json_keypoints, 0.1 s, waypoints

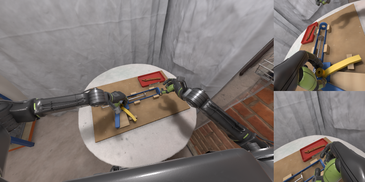R 467 -221 149, 42 62 -67, 83 -56 -1, 18, tips 17 24 106, 17 70 108, 6 44 74, -10 40 66, -22 39 59. L 427 31 65, -1 0 -100, -69 72 0, 31, tips 14 -24 124, 24 -70 125, 6 -70 125, -10 -40 66, -22 -39 59. Base. Head -9 52. Camera 96 -12 626, 61 -10 -79, -16 -99 0
{"right": {"points": [417.5, -295.2, 228.6, 451.6, -210.2, 148.8, 483.1, -231.6, 148.5], "thumb": [16.9, 23.8, 106.2], "index": [16.8, 69.9, 107.9], "middle": [6.3, 43.8, 74.0], "ring": [-9.8, 39.9, 65.8], "little": [-21.6, 39.5, 59.2]}, "left": {"points": [427.9, 30.6, 184.8, 409.5, 49.1, 64.9, 444.9, 12.1, 64.7], "thumb": [14.4, -23.5, 124.3], "index": [24.2, -69.7, 125.5], "middle": [5.9, -69.8, 125.1], "ring": [-9.7, -40.3, 66.0], "little": [-21.6, -39.2, 59.1]}, "base": [0.0, 0.0, 0.000], "head": [-0.158, 0.908]}

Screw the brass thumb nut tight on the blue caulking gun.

{"right": {"points": [417.2, -296.3, 228.2, 451.0, -211.1, 148.4, 483.1, -232.8, 148.2], "thumb": [16.8, 23.7, 106.3], "index": [16.3, 70.1, 107.9], "middle": [6.3, 43.9, 73.3], "ring": [-9.8, 39.8, 65.8], "little": [-21.4, 39.5, 58.5]}, "left": {"points": [430.2, 29.8, 184.5, 404.9, 28.7, 64.4, 456.2, 29.5, 64.5], "thumb": [14.5, -23.3, 124.3], "middle": [5.9, -70.1, 125.1], "ring": [-9.7, -40.1, 65.8], "little": [-21.3, -39.3, 58.7]}, "base": [0.3, -0.1, -0.001], "head": [-0.160, 0.907]}
